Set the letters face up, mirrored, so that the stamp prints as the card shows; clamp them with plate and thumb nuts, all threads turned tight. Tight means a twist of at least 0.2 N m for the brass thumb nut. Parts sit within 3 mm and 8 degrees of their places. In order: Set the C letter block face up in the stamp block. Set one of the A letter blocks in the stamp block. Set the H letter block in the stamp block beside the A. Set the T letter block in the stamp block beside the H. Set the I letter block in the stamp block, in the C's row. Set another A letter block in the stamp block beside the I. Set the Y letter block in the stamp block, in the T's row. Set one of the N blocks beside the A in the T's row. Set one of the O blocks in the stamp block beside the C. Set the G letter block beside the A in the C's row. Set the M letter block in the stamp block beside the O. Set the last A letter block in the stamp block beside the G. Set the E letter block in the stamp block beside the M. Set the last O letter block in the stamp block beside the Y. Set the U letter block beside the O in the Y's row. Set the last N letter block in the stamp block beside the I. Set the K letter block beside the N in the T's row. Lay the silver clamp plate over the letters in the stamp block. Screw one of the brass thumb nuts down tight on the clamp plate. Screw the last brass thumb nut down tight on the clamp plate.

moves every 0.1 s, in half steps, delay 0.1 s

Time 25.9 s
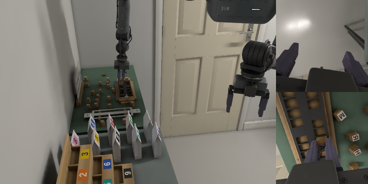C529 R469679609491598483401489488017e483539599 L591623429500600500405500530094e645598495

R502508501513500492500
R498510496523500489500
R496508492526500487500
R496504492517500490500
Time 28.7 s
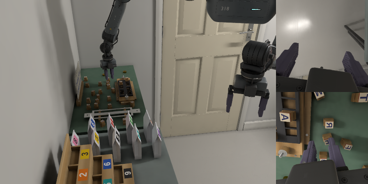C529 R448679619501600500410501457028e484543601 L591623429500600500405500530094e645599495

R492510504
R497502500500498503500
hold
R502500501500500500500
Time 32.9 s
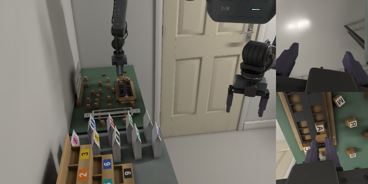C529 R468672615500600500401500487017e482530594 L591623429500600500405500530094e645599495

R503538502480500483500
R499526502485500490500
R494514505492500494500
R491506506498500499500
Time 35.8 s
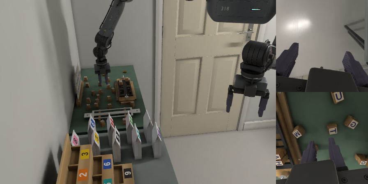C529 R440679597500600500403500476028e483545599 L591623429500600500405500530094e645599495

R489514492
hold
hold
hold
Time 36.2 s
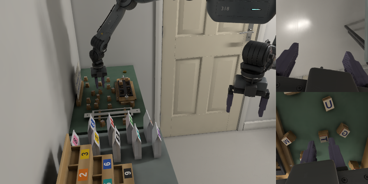C529 R437682594500600500403500474028e485552599 L591623429500600500405500530094e645598495

R496512499
R491522499
R497524498
R498518499
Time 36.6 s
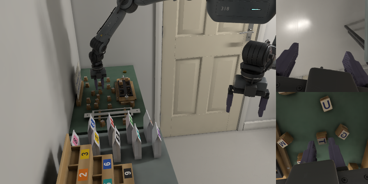C529 R436685594500600500403500474028e486556599 L591623429500600500405500530094e645599495

R498510499
R500504500
hold
R499500502500500500481
hold
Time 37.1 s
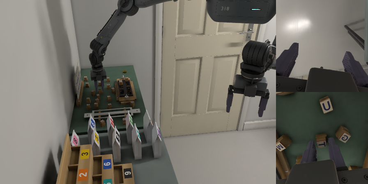C529 R436687594500600500403500474028e486559599 L591623429500600500405500530094e645599495

R500500500
hold
hold
hold
R500496500
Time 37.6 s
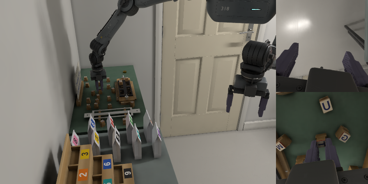C529 R436687594500600500403500474017e486559599 L591623429500600500405500530094e645599495

R500480500
R500464500
R499454502
R503454502
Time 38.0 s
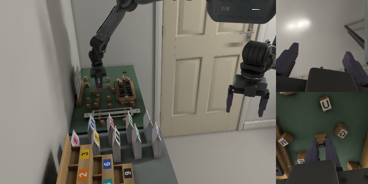C529 R436683594500600500403500474017e485554599 L591623429500600500405500530094e645598495

R518460513500502500500
R536470528500504500500
R558476546500506500500
R573478557498510499500
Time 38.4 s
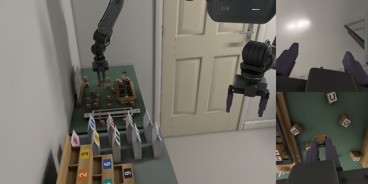C529 R440674597499600501403500476017e482539597 L591623429500600500405500530094e645599495

R578482563498510499500
R578486563498508499500
R574494558500508500500
R563500550500508500500
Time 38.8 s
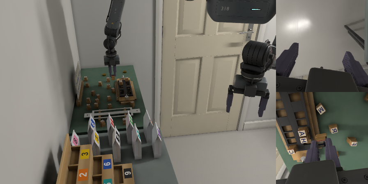C529 R458670612500600500401500483017e482530593 L591623429500600500405500530094e645599495

R546508535
R530512524500502500500
R515510510500502500500
hold
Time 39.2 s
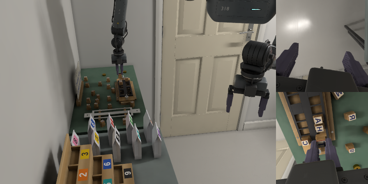C529 R467671619500600500401500487017e482531595 L591623429500600500405500530094e645599495

hold
hold
R498522503487500505500
R497540505475500511500
R501538508476500513500
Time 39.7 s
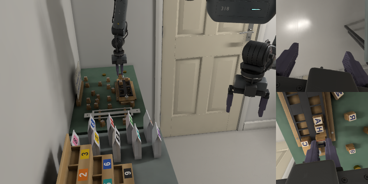C529 R467673619498600496401498487017e482533597 L591623429500600500405500530094e645598495

R502526504483500510500
R502514504491500506500
R506506509
R504506505507500497500
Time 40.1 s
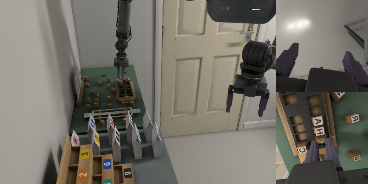C529 R467679621491598483401489488017e484543603 L591623429500600500405500530094e645599495

R502508501513500492500
R498508496521498488500
R494506491526500487500
R496502492519500491500
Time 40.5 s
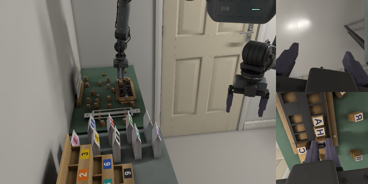C529 R468681621496600492401495487017e484541601 L591623429500600500405500530094e645599495

hold
hold
R498500499500500500511
hold
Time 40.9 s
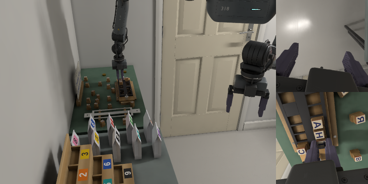C529 R467681620500600500401500487017e483540600 L591623429500600500405500530094e645599495

hold
hold
hold
hold
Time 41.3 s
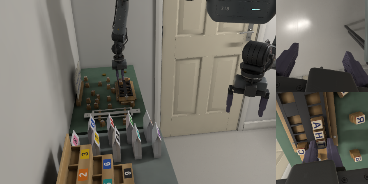C529 R467681620500600500401500487028e483540600 L591623429500600500405500530094e645599495

R502498501
R502484501
R498472499
R488472486
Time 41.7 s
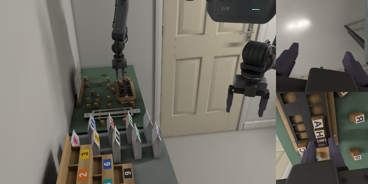C529 R467679620500600500401500487028e483538599 L591623429500600500405500530094e645599495

R480480473500502500500
R462488453500504500500
R445494436500504500500
R437498426500506500500
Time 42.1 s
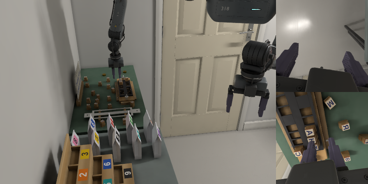C529 R462675614500600500401500488028e482534597 L591623429500600500405500530094e645599495

R437502423500506500500
R437504423500504500500
R435506422500504500500
R435508422500506500500
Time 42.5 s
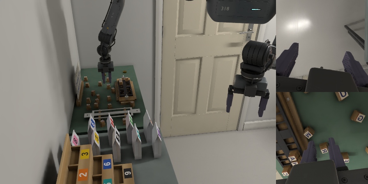C529 R446675595500600500400500492028e482536596 L591623429500600500405500530094e645599495

R436508425500506500500
R443508435502504501500
R453510445502504501500
R459510451500504500500
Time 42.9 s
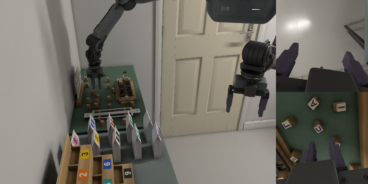C529 R433677580500600500400500496028e484551597 L591623429500600500405500530094e645599495

R467510460500504500500
R473510466
R478512472500502500500
R480514473501502498500
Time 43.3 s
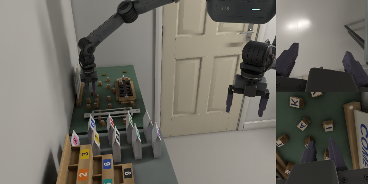C529 R426679571500600500400500498028e486565586 L591623429500600500405500530094e645599495

R482512477502502501500
R477502474
R480504490e503502482
Re498496499
